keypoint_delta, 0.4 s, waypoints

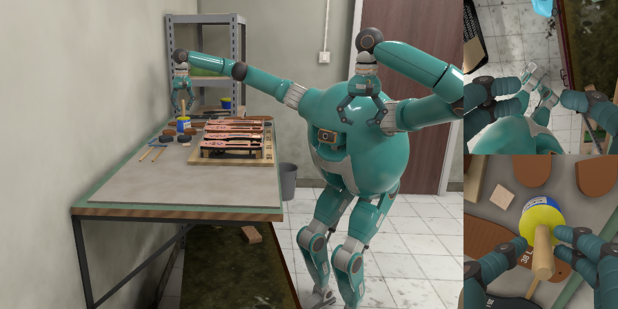R -232 343 1684, 0 100 0, -94 0 -34, 26, tips 0 -22 146, 12 21 147, -12 21 147. L 372 267 1027, 0 100 0, -98 0 21, 35, tips 0 27 130, 12 -26 131, -12 -26 131. Base. Camera 466, 0 33 95, 100 1 0

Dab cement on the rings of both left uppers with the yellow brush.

R500516501500500499500500499t500500500i500501500m500500500 L500500500t500500500i500501500m500501500 B500500500
